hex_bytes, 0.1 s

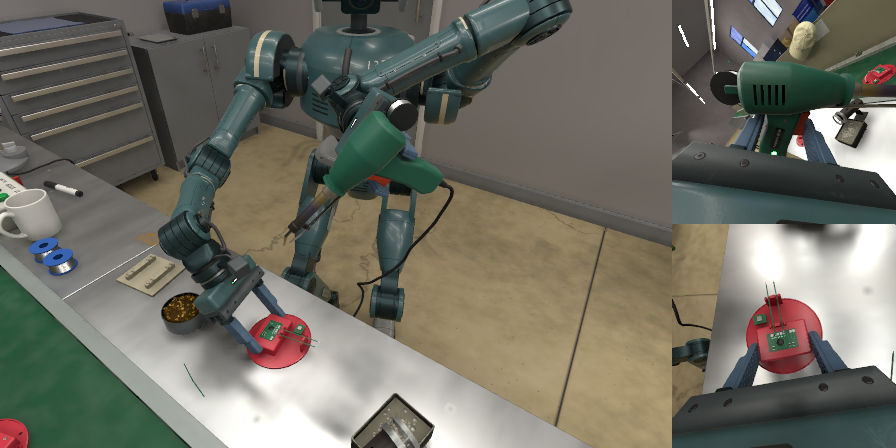R -120 539 428, 56 80 -23, -38 0 -92, 67. L 72 237 438, 25 11 -96, -50 87 -3, 51. Base. Camera 1310, 0 59 80, 100 0 0

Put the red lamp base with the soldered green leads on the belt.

8008008008008008006927D27AD8407C8787788A08800800800
